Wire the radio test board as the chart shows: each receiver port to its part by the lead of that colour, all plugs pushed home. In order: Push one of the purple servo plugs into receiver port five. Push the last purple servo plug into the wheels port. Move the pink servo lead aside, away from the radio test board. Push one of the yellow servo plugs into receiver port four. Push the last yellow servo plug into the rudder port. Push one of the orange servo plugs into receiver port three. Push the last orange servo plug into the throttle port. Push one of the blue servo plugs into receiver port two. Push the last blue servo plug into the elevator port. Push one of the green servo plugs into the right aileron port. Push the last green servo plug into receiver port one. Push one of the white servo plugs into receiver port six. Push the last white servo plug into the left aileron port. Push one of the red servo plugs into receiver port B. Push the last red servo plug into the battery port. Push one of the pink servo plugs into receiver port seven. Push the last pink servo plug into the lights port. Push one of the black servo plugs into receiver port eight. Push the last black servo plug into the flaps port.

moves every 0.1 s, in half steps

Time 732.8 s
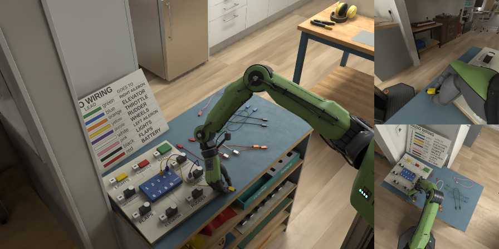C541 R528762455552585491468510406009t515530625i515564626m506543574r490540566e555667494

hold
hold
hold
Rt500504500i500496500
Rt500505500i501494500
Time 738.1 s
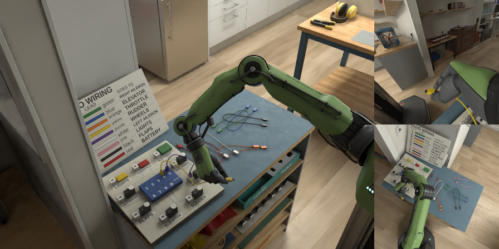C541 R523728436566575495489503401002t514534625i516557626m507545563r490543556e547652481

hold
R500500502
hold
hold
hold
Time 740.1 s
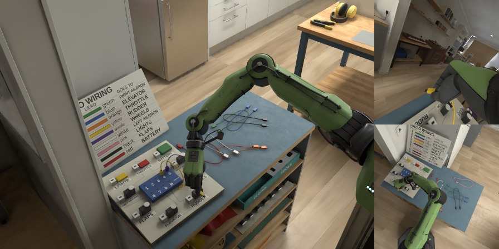C541 R500737432500595468477469408002t515535625i516558626m507545563r490543556e557662498

R478524472503526528500t501516495i503484494
R483520475507526527500t502518493i503483493
R486518480509524525500t502520492i502481492
R489514486511524524500t503522492i503479492
R492512489513526524500t502519493i503482493
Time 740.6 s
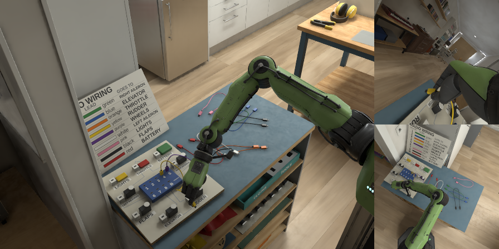C541 R494742426472593478465468412001t515535625i516557626m507545563r490543556e559666501

R495508495514526522500t502513496i502488496
R500504500516524521500t502511497i502490497
R503502504516524521500
R508498509518524519500
R511494514518524519500
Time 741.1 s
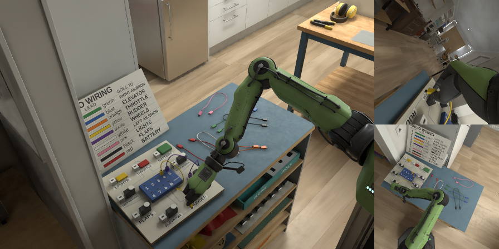C541 R493744427454589496452472417002t515535625i516558626m507545563r490543556e559667501

R516492517520524519500i501488496
R520490521522524518500i501489496
R521488524524524518500t502513496i502487495
R522488528525522515500t502515495i503485495
R518492529527520513500t502517494i503484494
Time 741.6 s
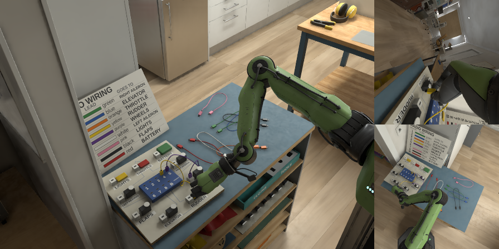C541 R498741434442577526438480424002t515534625i516557626m507545563r490543556e557664498

R501506524524518508500t502519493i503482493
R481524516517514503500t503521493i503480492
R469536508508510498500t503521492i503479491
R473538505499508494500t503518494i500482493
R485526505t505515495i498483493
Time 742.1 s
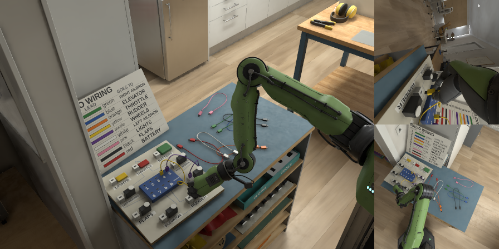C541 R494745439445573541430487430001t513536624i517557626m507545563r490543556e546653480

R495510505t505510497i501490496r500500499
hold
hold
hold
R502498498509498504500
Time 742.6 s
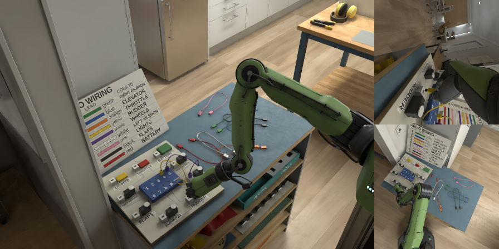C541 R493747439446574541430488430002t516535625i516558626m507545563r490543555e545653479

R506498499516498509500
R506502497
R502506498505500503500
hold
R500502502500500500500
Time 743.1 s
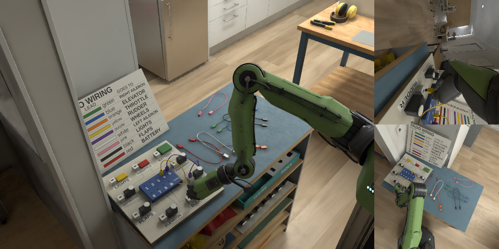C541 R494747439443568546430490429002t516535625i516558626m507545563r490543555e542652472

Rt500511497
hold
R500500500
R500502500
R498504500
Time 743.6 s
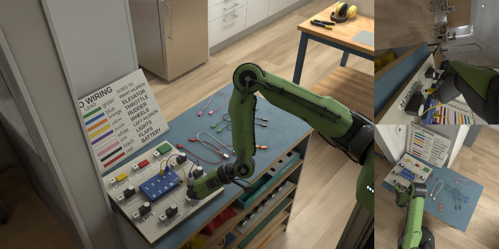C541 R494747439443568546430490429002t515534625i516557626m507545563r490543555e542652472

R498504500
R498504500
R498504502500500500500
R498504502
R498504500
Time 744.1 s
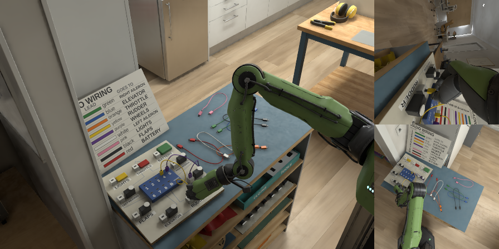C541 R493748440444568547430491429002t515534625i516557626m507545563r490543555e541652471

hold
R498504500502500500500
R500504500
hold
hold
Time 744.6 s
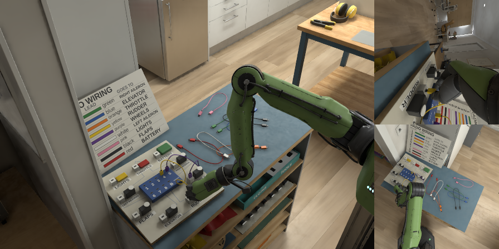C541 R493749440444568547430491429002t514535625i516558626m507545563r490543555e541652470

hold
R500498500
R500494500t503512496i502489496
R500492500498500500500t502510497i501491497
R500492500i501491498m500500501r500500501
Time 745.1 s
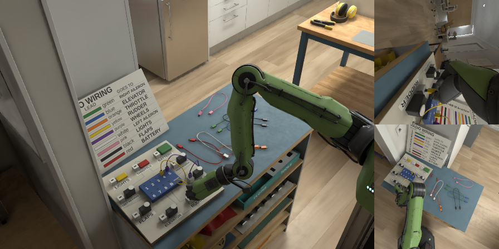C541 R493748440444568547430491429002t515535625i516558626m507545563r490543555e541652471

hold
Rr500499502
hold
Rt501509498m500499501
hold
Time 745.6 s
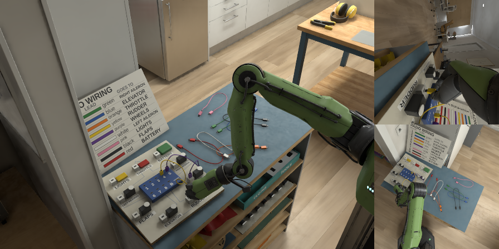C541 R493748440444568546430491429002t515534625i516558626m507544564r490542557e542652472

hold
R502502498m500500501
hold
R502502498
R500502498
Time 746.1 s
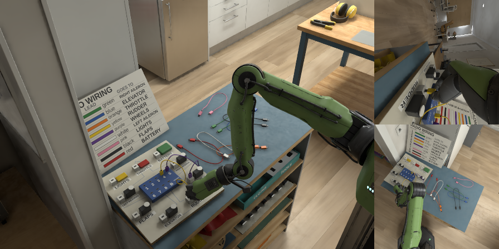C541 R493748439444568546430491429002t515534625i516558626m507544565r490542557e541652471

R498502500
R496502501502500500500
R498504500
hold
R500504500
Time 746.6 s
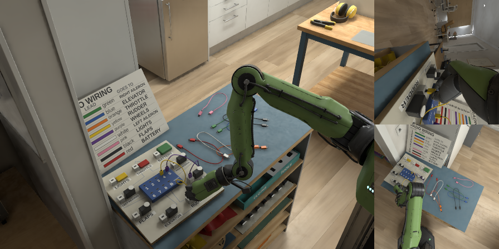C541 R493749439444568547430491429002t515534625i516558626m507544565r490542557e541652470

R500502500
hold
hold
R500502498
R500504498
hold
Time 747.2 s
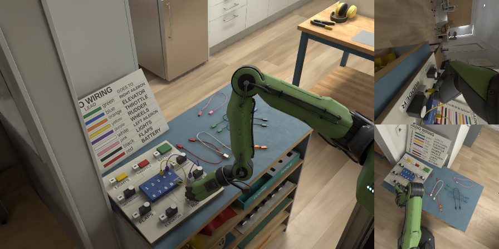C541 R493749439444568547430491429002t514535625i516558626m507544565r490542557e540652469

R498504500t502511497i502490497
Rt502512496i502488496m500500499
R500504500t502513495i502486495m500501498r500501499
Rt503514495i503485494
Rt503516495i503484494
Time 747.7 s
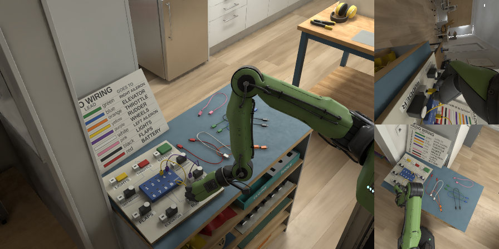C541 R493749439444568547430491429001t514535624i516558626m507545563r490543556e540652468

hold
hold
R500506502500500498500t504519493i503480492
R501510504t505528488i505471486
R501512504t506531486i506468484
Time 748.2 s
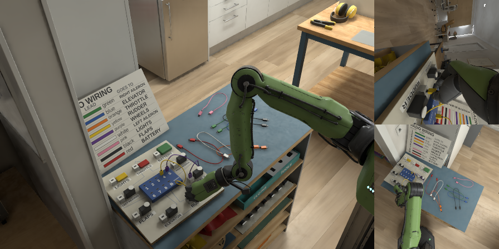C541 R493750439444568547430492429000t513536624i516558626m507545563r490543556e540652468

R503514504502502500500i506468483
R503516504i506468484
R502516502t507530486
hold
hold
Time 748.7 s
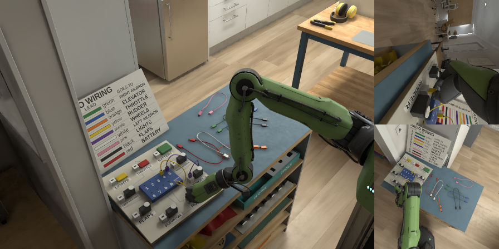C541 R493751439444567548429492430000t513537624i516558626m507545563r490543556e538653465

hold
hold
R498502500500500500500
hold
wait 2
R500500500
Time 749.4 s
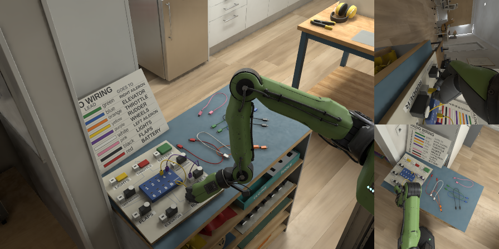C541 R493751439444567548429491430000t514537624i516558626m507545563r490543556e538653465

hold
hold
hold
R500500500
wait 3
Rt506525490i505473488
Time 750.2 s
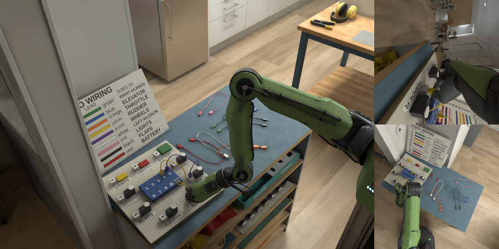C541 R493751439444567548429491430000t514537624i516558626m507545563r490543556e539653466

Rt502510497i501489496
Rt500499500i500501500
Rt500498500i501502500
Rt500497500i500503500
Rt500497500i500504500
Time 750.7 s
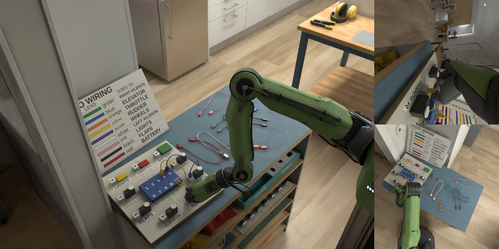C541 R493751439444567548429492430005t514533625i516560626m507545563r490543556e539653466

Rt501495499i499505499m500500503r500498504
Rt501497500i499503499m500499506r500499505
Rt501499500m500499504r500499505
Ri500499500m499499506r500499505
Rm499499505r500499504
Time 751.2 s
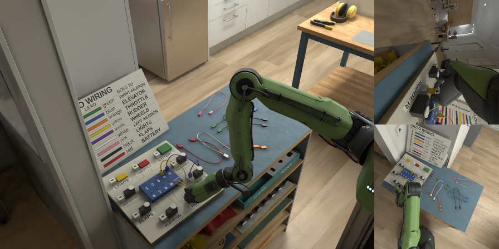C541 R493751439444567548429492430009t514530624i515564626m506544570r490541563e539653466

R502496500m500500505r500499504
R504492499500498500500
R507478495498498500500m500500502
R514462489496496503500
R519450484497496507500
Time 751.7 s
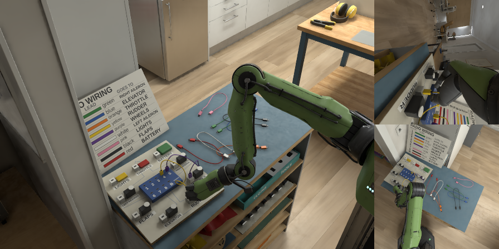C541 R494747438443567547431490429008t515530624i516563626m506543574r490540566e541651470

R525446481497494507500
R517462484499496504500
hold
hold
R498500498500500500500
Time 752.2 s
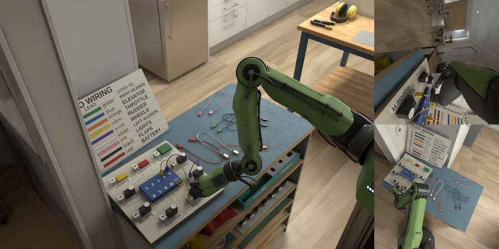C541 R497739436439566544433487427008t515530624i516563626m506543574r490540566e544649475

R500500500
Rt500496501i499505501
Rt500484502i499518502
Rt500470501i499532500
Rt500465498i500535497
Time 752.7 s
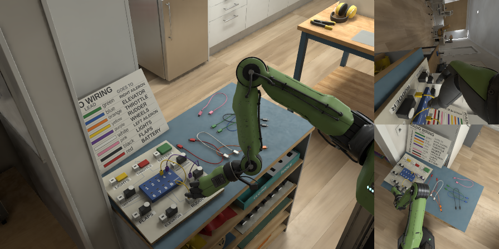C541 R497739436439566544433487427032t515515626i515581628m506543574r490540566e544649475

Rt500472496i500524496
Rt500484497i501512497
hold
hold
hold
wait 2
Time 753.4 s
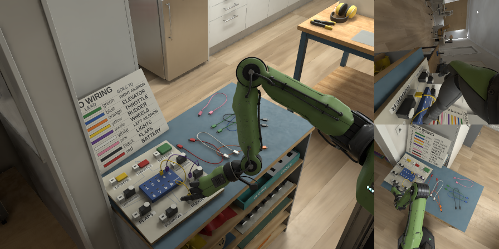C541 R497739436439566544433487427072t515487623i515606623m506543574r490540566e544649475

B499500495
B497500485
B495500471
R503498504 B492500458
B489501446
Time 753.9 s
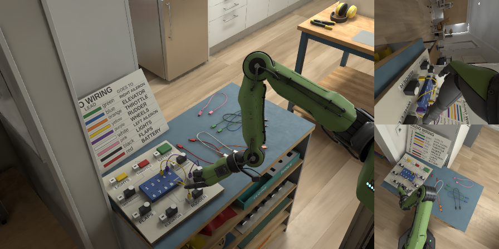C541 R502740451443566549427487433072t515487623i515606623m506543574r490540566e551649483

B487501435
R502498502 B486501428
B485501423
B485501421
B485501420
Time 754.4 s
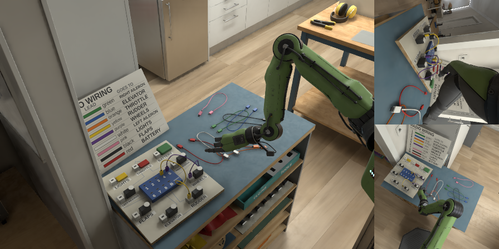C541 R525739491458566563412487455072t515487623i515606623m506543574r490540566e580649510

B485501423
R500500500 B486501428
B488501436
B489501446
B491501458
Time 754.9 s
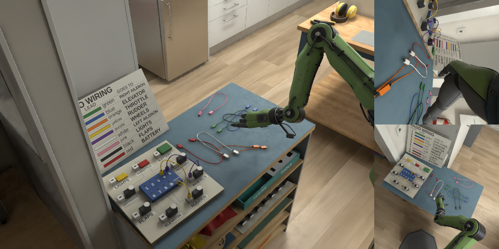C541 R554739521474566570404487476072t515487623i515606623m506543574r490540566e613649527

R498500498 B494500471
R497500496 B497500485
R495502497
hold
hold
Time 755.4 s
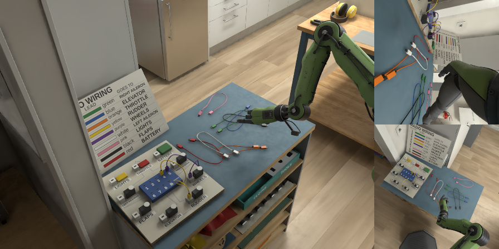C541 R559739525477566572403487480072t515487623i515606623m506543574r490540566e620649529

hold
hold
hold
hold
hold
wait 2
